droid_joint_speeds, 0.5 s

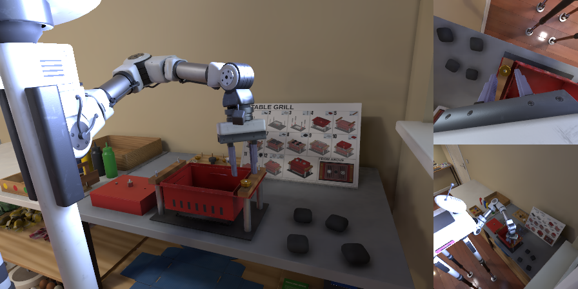R joints -12 110 86 122 66 76 -141, 466 -332 175, -12 -9 -99, -54 84 -1, 38. Torso joints 623. Base. Camera -120 -548 423, 86 42 -28, 42 -91 -6

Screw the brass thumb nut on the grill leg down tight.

[0.16, -0.06, -0.13, -0.03, 0.14, 0.35, 0.29, 0.59, -0.002, 0.000, 0.000, 0.000]
